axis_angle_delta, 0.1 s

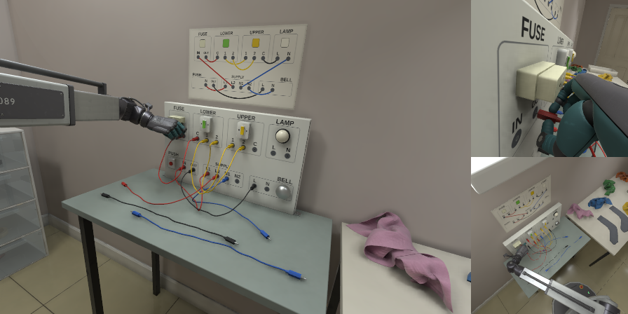R 720 315 986, 64 -8 -77, 30 -89 34, 0, tips 17 34 105, 19 59 103, 7 33 70, -8 29 65, -17 30 58. Base. Camera 239 -446 1191, 70 65 -29, 70 -71 8

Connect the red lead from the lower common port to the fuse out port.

position: -0.7 -0.4 -0.2; rotation: -0.26 0.90 -0.34 0.1; thumb: 0.1 -0.2 0.0; index: 0.0 0.1 0.0; middle: 0.0 0.0 0.0; ring: 0.0 0.0 -0.1; little: 0.0 0.0 0.0
base: 0.0 0.0 0.0
